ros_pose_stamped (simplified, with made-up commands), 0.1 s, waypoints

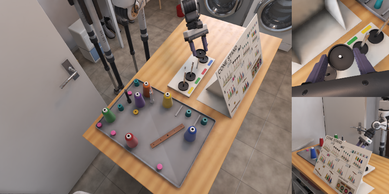R 636 161 150, 62 -13 -77, -21 -98 0, 57. Base. Camera 1020 -397 820, -45 23 -86, 60 79 -11
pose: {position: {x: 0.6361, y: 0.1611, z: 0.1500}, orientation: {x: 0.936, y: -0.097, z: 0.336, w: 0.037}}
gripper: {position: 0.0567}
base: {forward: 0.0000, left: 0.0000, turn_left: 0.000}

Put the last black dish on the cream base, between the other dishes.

pose: {position: {x: 0.6361, y: 0.1611, z: 0.1150}, orientation: {x: 0.935, y: -0.101, z: 0.339, w: 0.037}}
gripper: {position: 0.0467}
